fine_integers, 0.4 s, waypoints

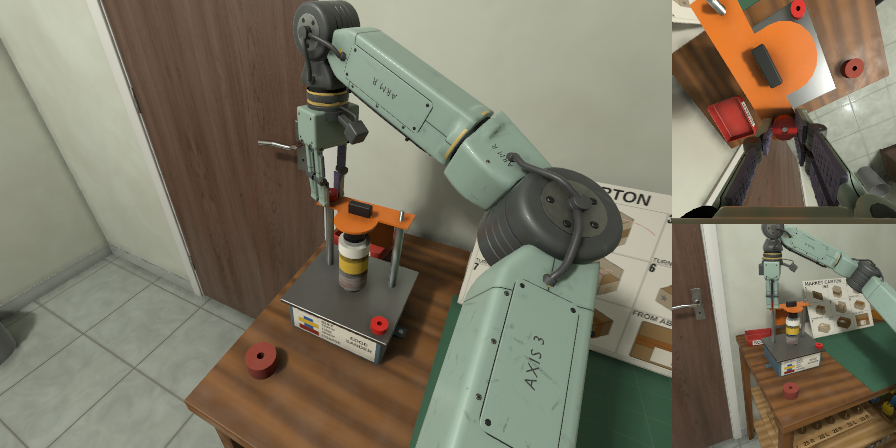R 702 230 260, 0 0 -100, -84 55 0, 27. Base. Head 22 35. Camera 238 33 544, 76 30 -58, 37 -93 0
70249,23003,25985,14924,-27614,42,2716,0,0,0,3792,6179

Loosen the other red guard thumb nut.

70160,22962,26085,12619,-28733,38,3832,-4,3,-2,3769,6184
